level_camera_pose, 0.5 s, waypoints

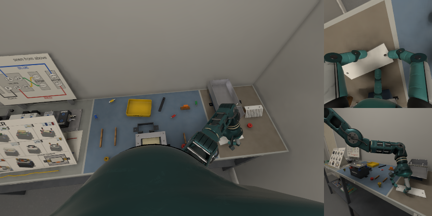R 350 817 292, 0 100 0, -72 0 69, 56, tips 0 -37 145, 30 17 145, -32 19 146. Base. Camera 1688, 0 86 52, 100 0 0
R587704323500600500428500569056t500500500i500500500m500500500 B500500500

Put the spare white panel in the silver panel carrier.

R588694323500600500428500569041t500503498i498499499m503498499
